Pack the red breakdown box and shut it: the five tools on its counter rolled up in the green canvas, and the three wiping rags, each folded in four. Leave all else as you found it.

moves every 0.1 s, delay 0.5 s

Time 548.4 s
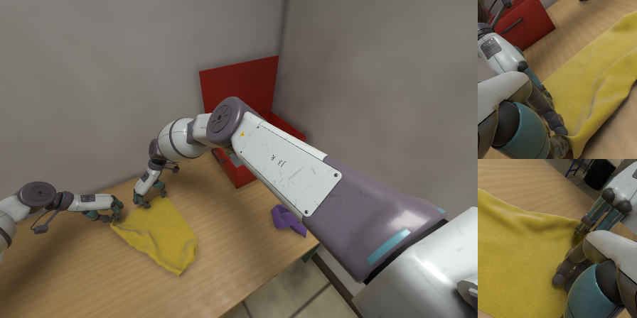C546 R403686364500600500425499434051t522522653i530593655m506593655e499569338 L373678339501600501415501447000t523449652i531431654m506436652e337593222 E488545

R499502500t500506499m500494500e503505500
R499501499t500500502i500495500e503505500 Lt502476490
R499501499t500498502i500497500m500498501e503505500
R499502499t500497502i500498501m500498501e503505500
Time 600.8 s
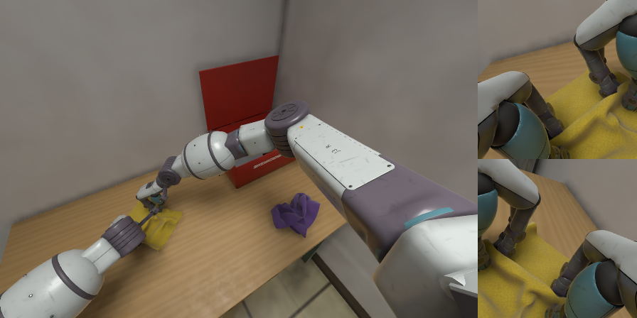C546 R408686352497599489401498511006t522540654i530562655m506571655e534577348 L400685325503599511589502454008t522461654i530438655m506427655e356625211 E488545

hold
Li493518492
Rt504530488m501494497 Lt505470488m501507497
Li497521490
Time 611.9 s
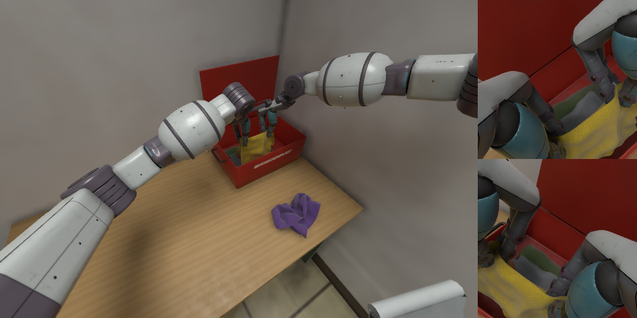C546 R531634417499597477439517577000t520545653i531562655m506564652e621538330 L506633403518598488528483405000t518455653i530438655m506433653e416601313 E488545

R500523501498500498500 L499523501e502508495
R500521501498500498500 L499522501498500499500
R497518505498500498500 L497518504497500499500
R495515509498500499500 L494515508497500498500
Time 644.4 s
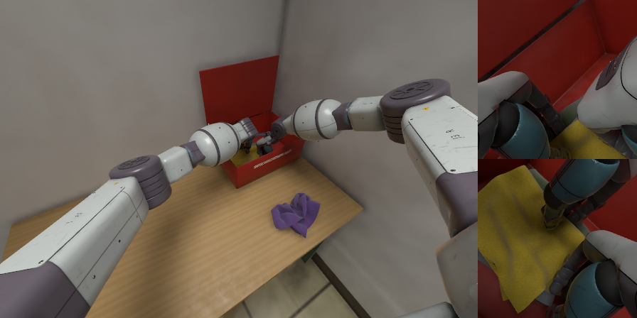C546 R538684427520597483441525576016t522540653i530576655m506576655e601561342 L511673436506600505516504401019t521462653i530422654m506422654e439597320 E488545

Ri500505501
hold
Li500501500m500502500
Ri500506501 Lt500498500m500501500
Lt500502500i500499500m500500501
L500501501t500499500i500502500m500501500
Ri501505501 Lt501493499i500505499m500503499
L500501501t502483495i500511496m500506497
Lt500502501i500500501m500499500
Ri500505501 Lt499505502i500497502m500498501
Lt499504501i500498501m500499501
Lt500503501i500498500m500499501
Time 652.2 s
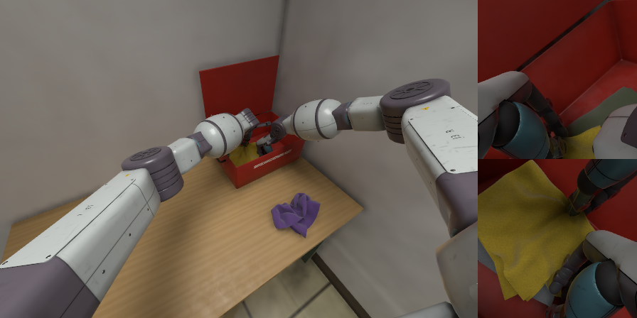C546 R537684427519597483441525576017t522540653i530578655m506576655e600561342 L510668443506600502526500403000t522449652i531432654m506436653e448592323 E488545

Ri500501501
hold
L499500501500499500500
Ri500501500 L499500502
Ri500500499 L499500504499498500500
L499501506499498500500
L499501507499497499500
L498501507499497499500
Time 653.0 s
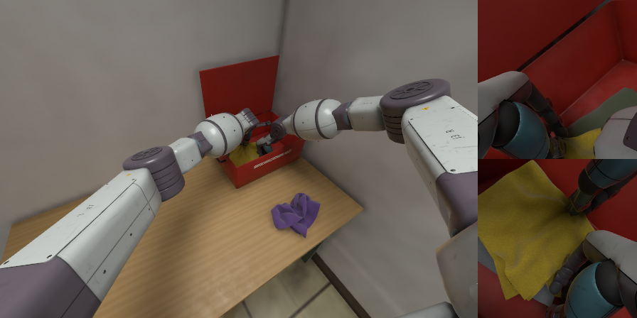C546 R537684427519597483441525576017t522540653i530577655m506576655e600561342 L510668443506600502526500403000t522449652i531432654m506436653e449591323 E488545

Ri500499501 L498500507499497500500
Ri500498501 L497500507499497500500
L497500507499497500500
Ri500497500 L497500507499497500500
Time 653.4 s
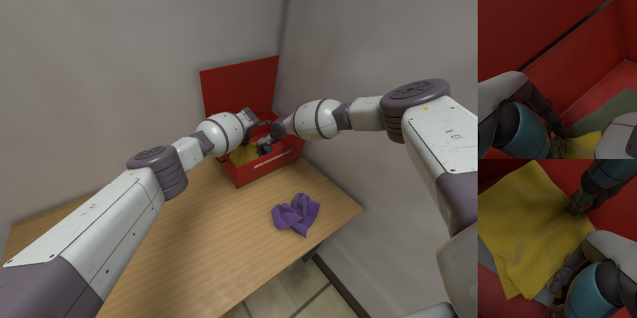C546 R537684427519597483441525576017t522540653i530578654m506576655e600561341 L510668444506600501528499404000t522449652i531432654m506436653e451591323 E488545

Ri500497499 L497500507499497500500
Ri500496499 L497499506
L497499505500498500500
Ri500495499
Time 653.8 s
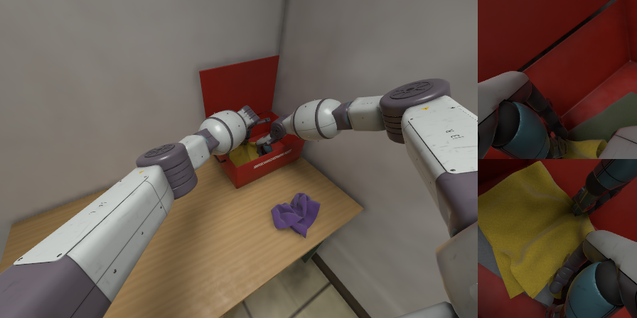C546 R537684427519597484441525577017t522540653i530578655m506576655e600561342 L509669447508600499532497405000t522449652i531432654m506436653e458589323 E488545

Ri500495498
hold
hold
Ri501500500
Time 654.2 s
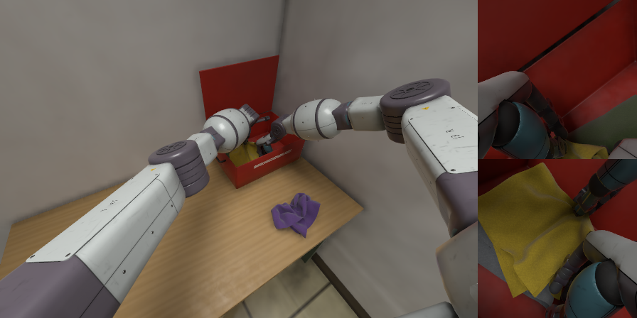C546 R537684427519597484441524577017t522540653i530578655m506576655e600561342 L509670448508600497535494407000t522449652i531432654m506436653e465587323 E488545

Ri501501501
Ri500502501
Ri500502501
Ri500503501
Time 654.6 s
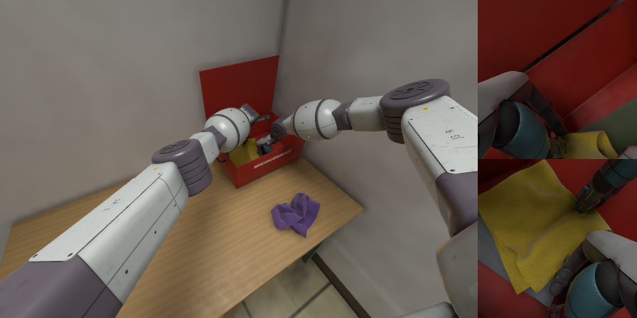C546 R538685426519597483441525576015t522540653i530574654m506576655e600561341 L508669449508600497536495407000t522449652i531432654m506436653e466586323 E488545

R501500501
R502496502i500503501
R503492504i500504501
R505489506501500500500
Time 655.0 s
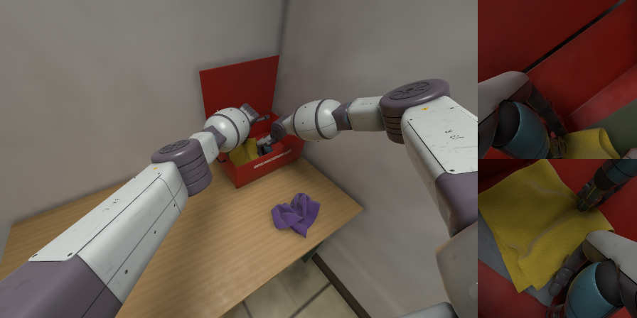C546 R538685427520597483441525576015t522540653i530574654m506576655e600561341 L508669449508600498536495407000t522449652i531432654m506436653e466586323 E488545

R508488507501500501500i500500499
R510489508502500501500
R509489509502500502500i500499500
R507488509502500502500
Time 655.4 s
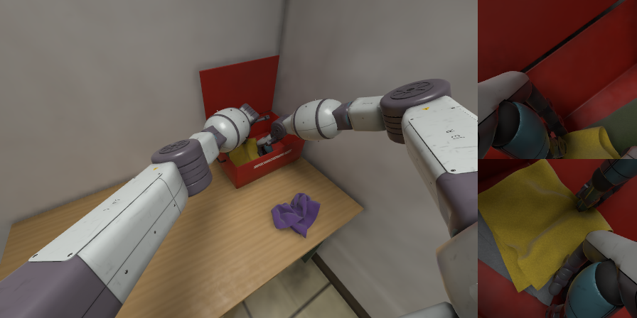C546 R538684427520597483441526576016t522540653i530576655m506576655e601561341 L508669449508600497536495407000t522449652i531432654m506436653e466586323 E488545

R505486508502500502500
R503485507
R502485507502500501500
R502485507502500501500e504492499
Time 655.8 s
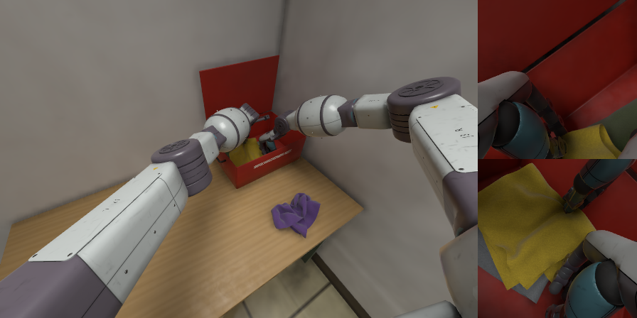C546 R541679430519597485440523577016t522540653i530577654m506576655e603559340 L508669449508600498536495407000t522449652i531432654m506436653e466586323 E488545

R501486506e503492499
R500488505501500501500e502494499
R500492503e502497499
R500496501e501498499
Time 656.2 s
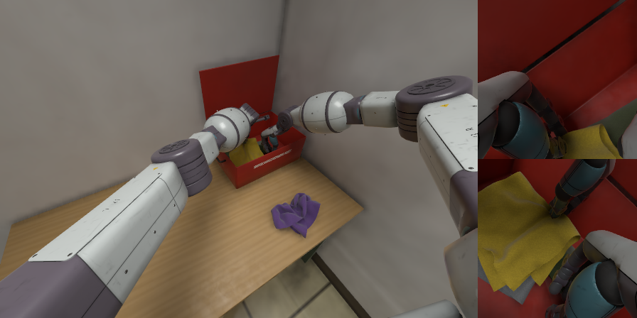C546 R543673433516598487440520577016t522540653i530577655m506576655e606558339 L508669449508600497536495407000t522449652i531432654m506436653e466586323 E488545

hold
hold
hold
hold
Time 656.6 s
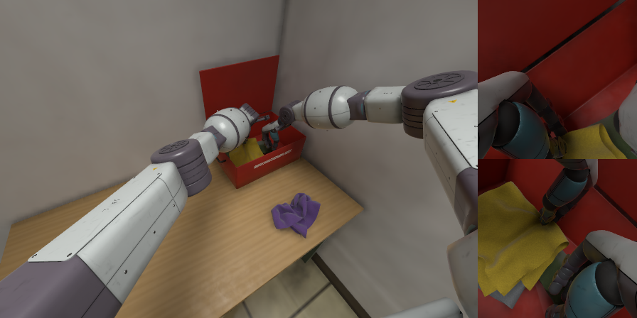C546 R543668435515598490440517578016t522540653i530576655m506576655e607555339 L508669449508600498536495407000t522449652i531432654m506436653e466586323 E488545

hold
hold
R498503500500499501500 L500500500500501500500
R497507499 L499501500500502500500
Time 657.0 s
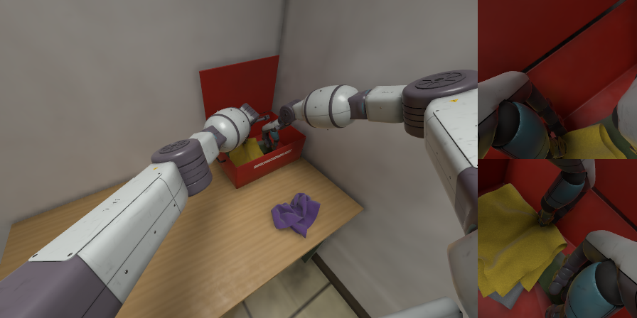C546 R543668436515598490440517578016t522540653i530576655m506576655e607555339 L508669449508600498536495407000t522449652i531432654m506436653e466586323 E488545

R495512497501498501500 L499502500500503500500
R493514497501498500500 L499502499500504500500
R492515497501498500500 L500501499500505500500
R492514497 L500502499500505500500
R494513497501499501500 L500502499500504500500
R495512497 L500502498500504500500
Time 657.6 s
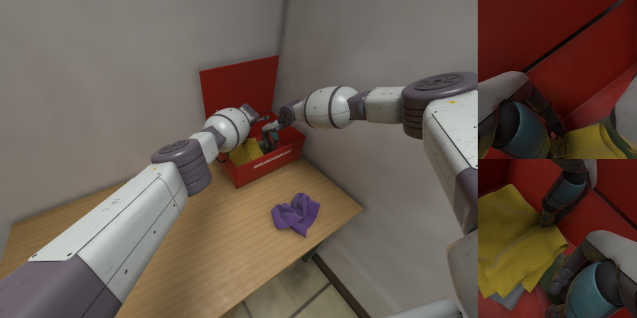C546 R543669436514598490439517577016t522540653i530576655m506576655e607556339 L508669449508600497535495406000t522449652i531432654m506436653e466587323 E488545

R495510498e494503503 L500502499500503500500
R494509498 L500502499500503499500
R495508498 L501502499499503499500
R498510498 L499503498
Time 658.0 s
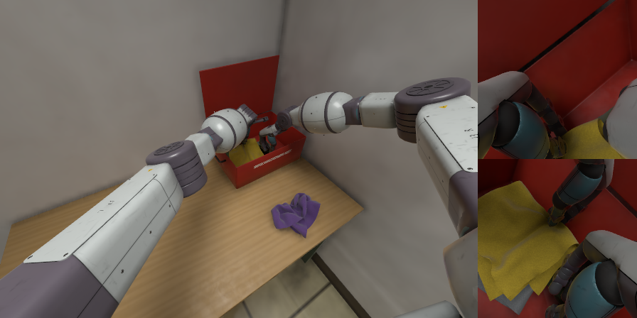C546 R540674434514599491437516576016t522540653i530576655m506576655e606559339 L508670449508600497529495404000t522449652i531432654m506436653e463588323 E488545

R498508499 L501502499500502500500
R500507499 L500501499
R500506499 L500502499500501500500
R500505499 L499502499500501500500
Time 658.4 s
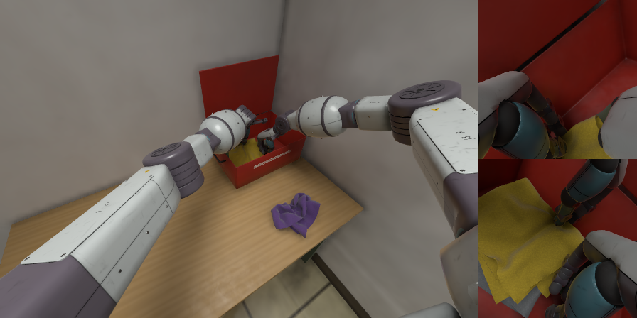C546 R537678434514599492436515576016t522540653i530576655m506576655e603561340 L508671448508600497524495403000t522448652i531432654m506436653e461589323 E488545

L500501500
hold
hold
hold
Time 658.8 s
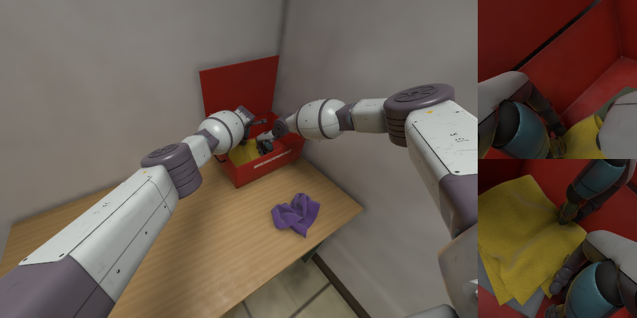C546 R537682433514599492436515576016t522540653i530576655m506576655e602563340 L508671448508600496522495403000t522448652i531432654m506436653e459589323 E488545

hold
hold
hold
R500502500499500499500
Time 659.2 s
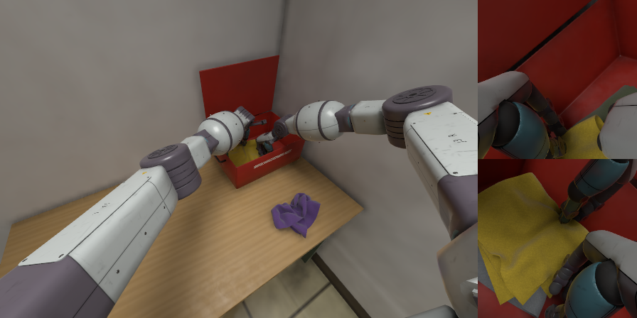C546 R537683433514599492436515576016t522540653i530576655m506576655e602564340 L508672448508600496521495402000t522448652i531432654m506436653e459590323 E488545

R500503500
R500505499i499500499
R500505498499500499500
R499505497
R498503497 L500500499
R498502496499500499500 L500501499500501500500
R498501496i501501501 L500502499
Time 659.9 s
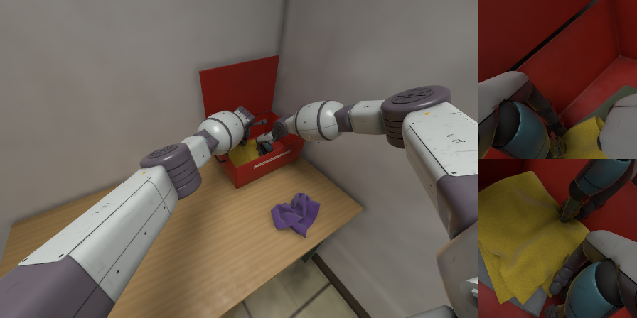C546 R537683433514599491437516576016t522540653i530576655m506576655e602564340 L508672448508600496521495402000t522448652i531432654m506436653e459590323 E488545

R497501495 L500501499500501500500
R497501495499500499500 L500500499500501500500
R497501495 L500500499
R497501495 L500500499500501500500
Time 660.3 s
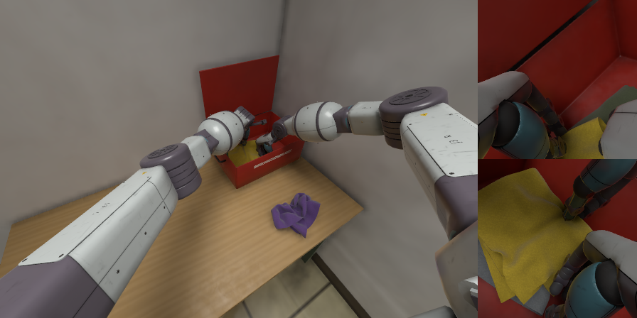C546 R536685432515598490437517576016t522540653i529576654m506576655e601564341 L508672448508600496521495402000t522448652i531432654m506436653e459590323 E488545

R498502495499499499500 L500500499
R498502495 L501500499500501500500
R498501496499500499500i501501501 L501500499
R498501496
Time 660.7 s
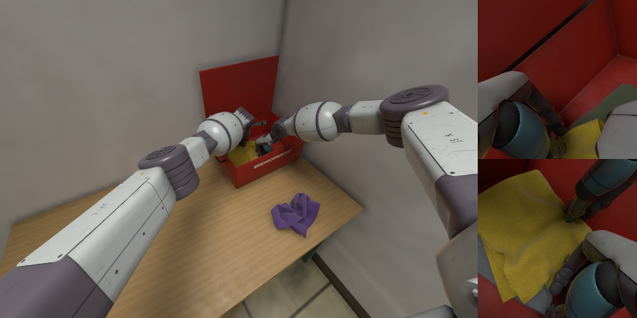C546 R536685430516598490437518576016t522540653i530576654m506576655e601563341 L508672447507600496519495402000t522448652i531432654m506436653e458591323 E488545

L500500500
hold
hold
Ri500502500
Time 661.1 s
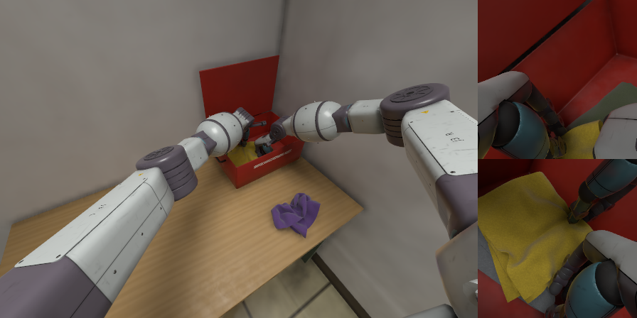C546 R535685429517598489437519575016t522540653i530576654m506576655e601563341 L508672446507600496518495402000t522448652i531432654m506436653e456591323 E488545

hold
hold
L500499500
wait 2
Ri500502501
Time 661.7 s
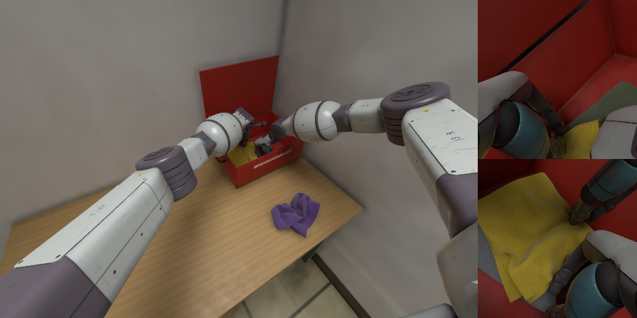C546 R535684428517598488437520575016t522540653i530576655m506576655e601562341 L508673446507600496518495402000t522448652i531432654m506436653e456591323 E488545

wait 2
R500498500e498496501
R500494501i500502500e500494501
R502489504e502493500
R506487506i500500499e505495499
R509485508500500501500i500499500e507495497
R510486508501500501500
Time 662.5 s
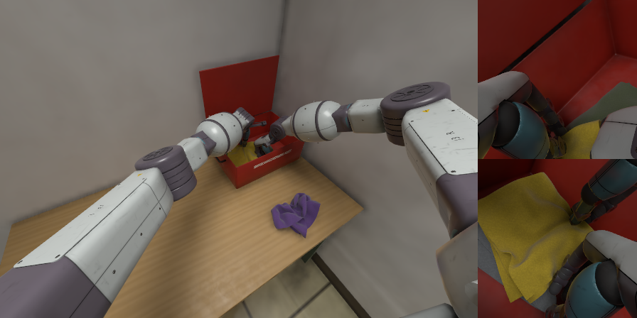C546 R534684428517598488437520575016t522540653i530576655m506576655e601562341 L508672446507600496518495402000t522448652i531432654m506436653e456591323 E488545

R510487508501500501500i500499500
R508486507
R507485507501501501500
R505484507501502501500
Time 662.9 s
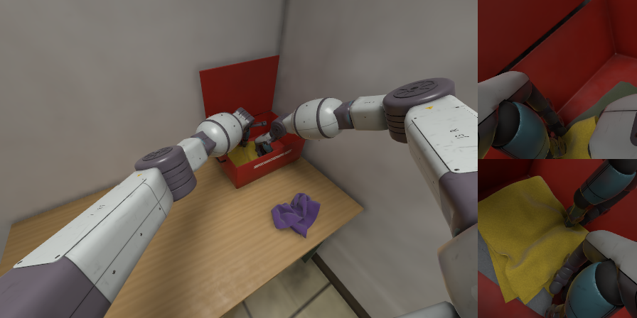C546 R536681429517598488437520575017t522540653i530578655m506576655e602560341 L509672446507600496518495402000t522448652i531432654m506436653e456591322 E488545

R505486505501503501500
R503489503
hold
R500498501
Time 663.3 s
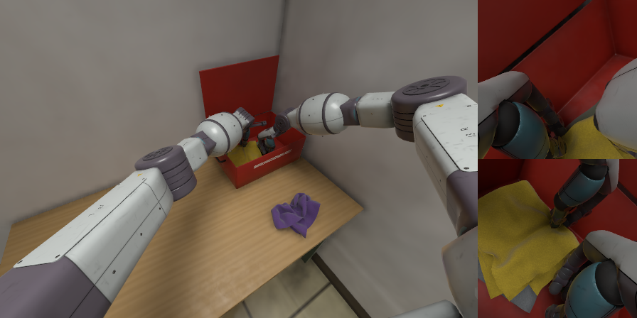C546 R539675432516598489437519575016t522540653i530576655m506576655e605558340 L508672446507600496518495402000t522448652i531432654m506436653e456591323 E488545

hold
hold
hold
hold
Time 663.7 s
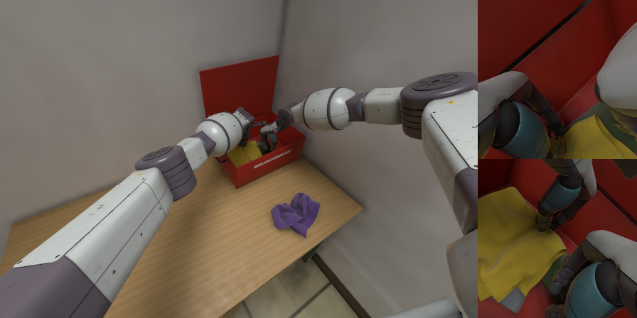C546 R541669434515598490439517577016t522540653i530576655m506576655e607556339 L508672446507600496518495402000t522448652i531432654m506436653e456591323 E488545

R499504499
R498508497500499500500
R496512496500498500500e496504502
R496514495500498500500e495504502 L500500500500501499500
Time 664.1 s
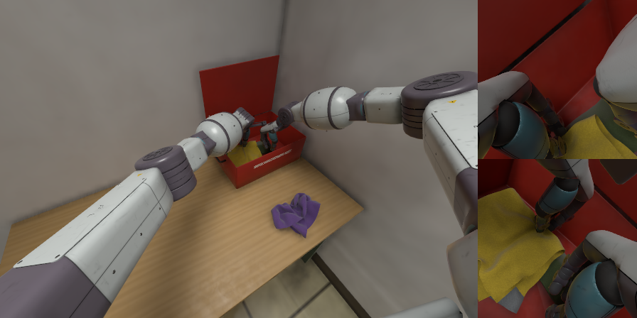C546 R541669434515598490439517577016t522540653i530576655m506576655e607555339 L508672446507600496518495402000t522448652i531432654m506436653e456591323 E488545

R495515495500498500500 Le494496502
R495516495 L499499500500500498500
R495514496
R496511497 L499500500500500498500e494497501
R496509497 L500499500500500498500
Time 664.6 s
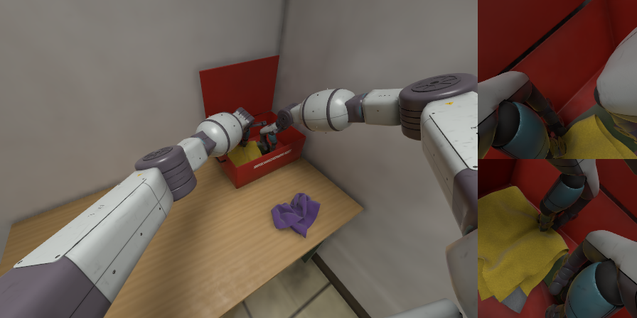C546 R540671434515598490438517577016t522540653i530576655m506576655e607557339 L508672446507600496518495402000t522448652i531432654m506436653e456591323 E488545

R496510496 L499499500500500498500
R497510497 L500500499500500498500
R499509499 L499500500501500498500
R500507500 L499500500501500498500
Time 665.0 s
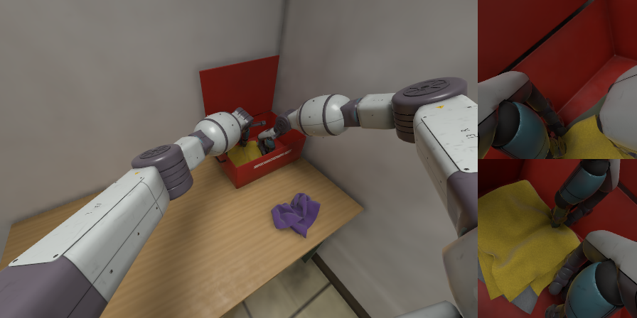C546 R538677431515598490437517576016t522540653i530576655m506576655e605559339 L508672446509599496518494402000t522448652i531432654m506436653e454590323 E488545

R500507499 L500501500500500498500
R500506499 L500500500500500498500
R500506499 L500499500
R500506499 L499500500500500499500
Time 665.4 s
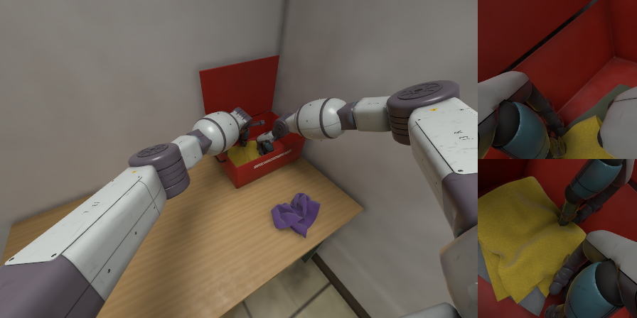C546 R537681430515598490437517576016t522540653i530576655m506576655e603561340 L508672446512599496517494402000t522448652i531432654m506436653e452590323 E488545

R500504500 L500500500500500499500
R500503500
L500501500
hold
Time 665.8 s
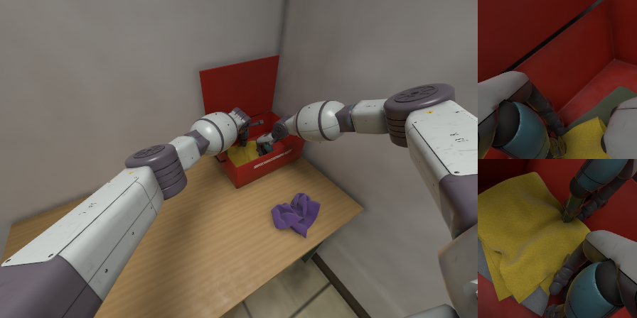C546 R537684430515598491437517576016t522540653i530576655m506576655e603563340 L509672446515599497517494402000t522448652i531432654m506436653e450590323 E488545

hold
hold
Ri500502501 L501499502501499499500
L501499503501498498500
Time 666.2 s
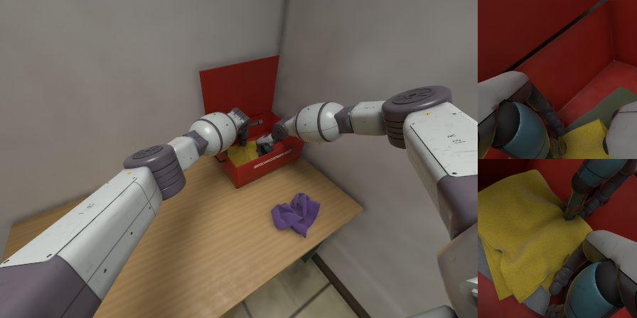C546 R537685430515599491437516576015t522540653i530575654m506576655e602564340 L508672446516599497517494402000t522448652i531432654m506436653e449591323 E488545

L502499504501498497500
L503499505500497497500
Ri500503501 L503498506501497497500
L503498506501497497500
L502500506501496497500
L503500506501496497500
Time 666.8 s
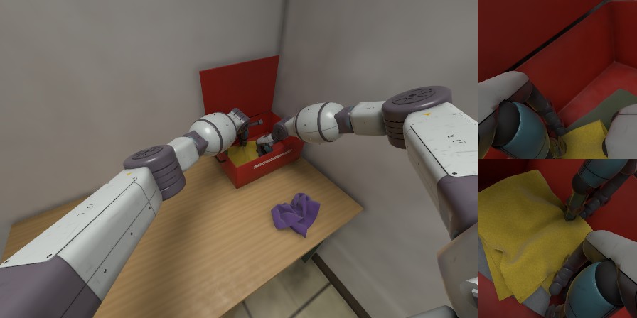C546 R537685430514599491437516576015t522540653i530575654m506576655e603564340 L509671447517599498518495402000t522448652i531432654m506436653e449591323 E488545

L504500506501497497500
L503500506501497497500
Ri500503501 L503500506501497497500
L502501506502497497500
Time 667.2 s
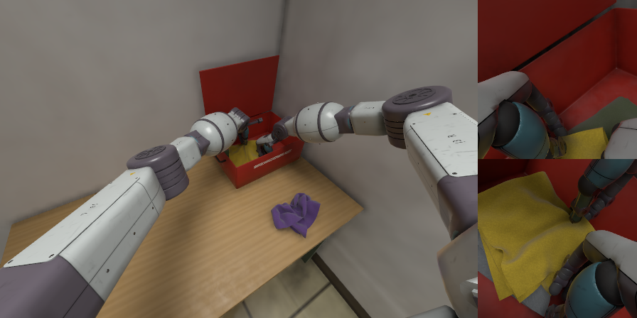C546 R536685430514599491437516576015t522540653i530575655m506576655e602564340 L510671449521598499522495403000t522449652i531432654m506436653e451591323 E488545

Ri501504501 L503500506502497498500
L502501504501498499500
L501499503500499499500
hold
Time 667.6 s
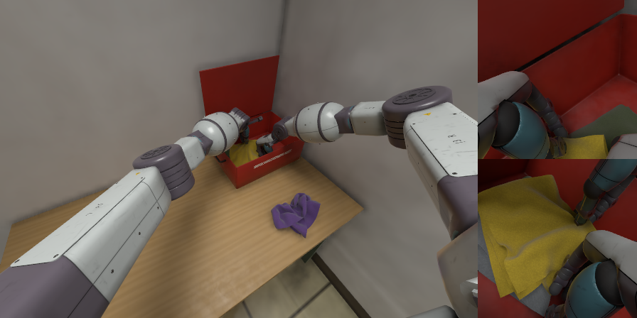C546 R537685430514599491437516576015t522540653i530575655m506576655e603564340 L511671451526597501526494404000t522449652i531432654m506436653e455590323 E488545

hold
hold
L500501501
Ri500504501
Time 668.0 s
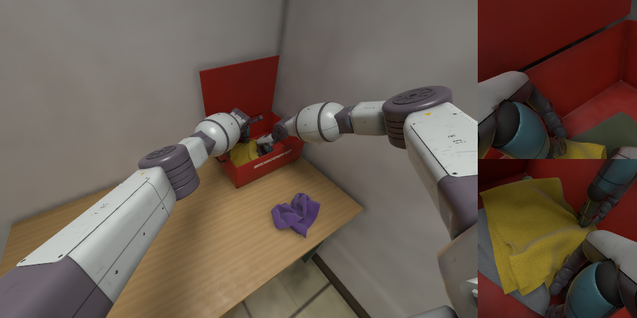C546 R537685430514599491437516576016t522540653i530576655m506576655e603564340 L513671453529596504529495405000t522449652i531432654m506436653e458590323 E488545

hold
hold
Ri499504500
hold
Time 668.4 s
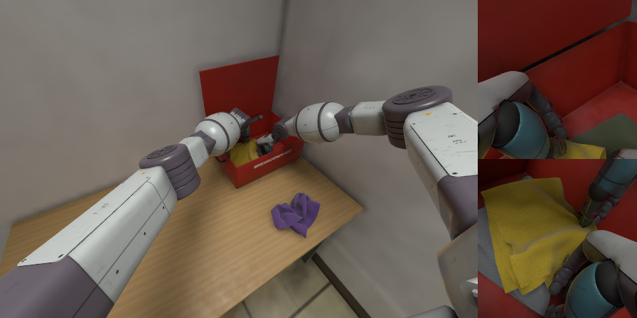C546 R537685430514599491437516576016t522540653i530576655m506576655e603564340 L512671453529596504530495405000t522449652i531432654m506436653e459590323 E488545

hold
Ri500504501
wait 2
R499502499i501503502
R498502498
R497502497
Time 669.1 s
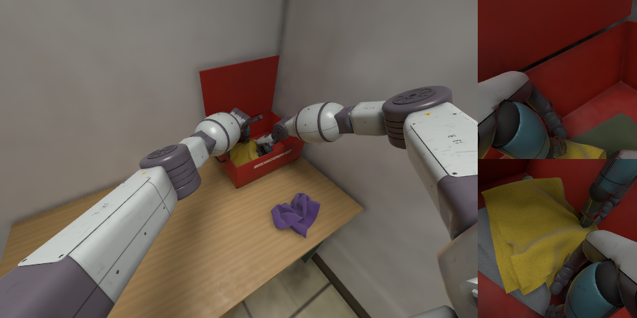C546 R537685430514599491437516576016t522540653i529577654m506576655e603564340 L512671453529596504530495405000t522449652i531432654m506436653e459590323 E488545

R497503496
R496503496
R496503496
R496503495e496497502
R496502495i501503500e497496502
R495502495
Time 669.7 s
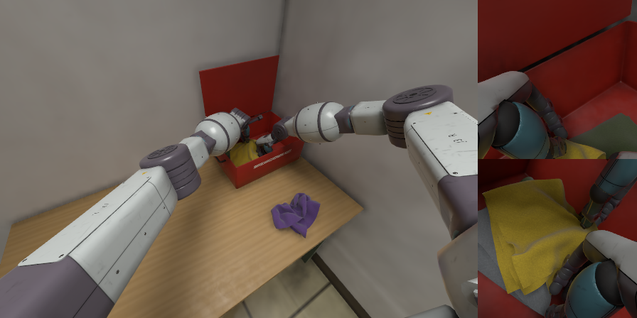C546 R536685430514599491437516576016t522540653i530577655m506576655e602563340 L512671453529596504530495405000t522449652i531432654m506436653e459590323 E488545

R495503495
R496502496
R496502496i500502501
Ri500501501
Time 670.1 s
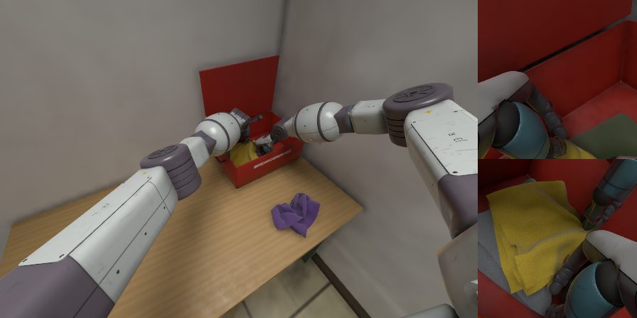C546 R535685429515599491437516576016t522540653i530577655m506576655e602563340 L512671453529596504530495405000t522449652i531432654m506436653e459590323 E488545

R497502497
hold
hold
Ri501501500
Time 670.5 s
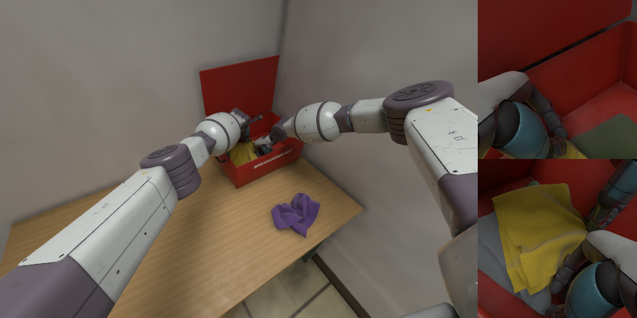C546 R534685427515599491437516576016t522540653i530577655m506576655e602561341 L512671453529596504530495405000t522449652i531432654m506436653e459590323 E488545

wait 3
Ri500501500m499500499
hold
hold
R499500499m500500501
